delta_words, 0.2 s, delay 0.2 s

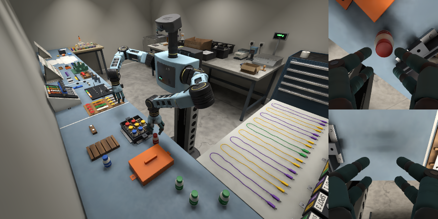R -377 620 1032, 0 100 0, -62 0 78, 41, tips 19 -29 131, 19 29 131, -19 28 131, -19 -28 131. L -74 671 718, 1 100 0, -99 1 12, 34, tips 19 25 131, 19 -26 131, -19 -25 131, -19 25 131. Base. Camera 768, -2 57 82, 100 3 0

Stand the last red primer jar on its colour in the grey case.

R right 0 close 1t500499500i500500500m500500500r500500500 L left 2 down 14 away 1 tipaway 0 close 15t500492500i500508500m500508500r500492500 B500500500
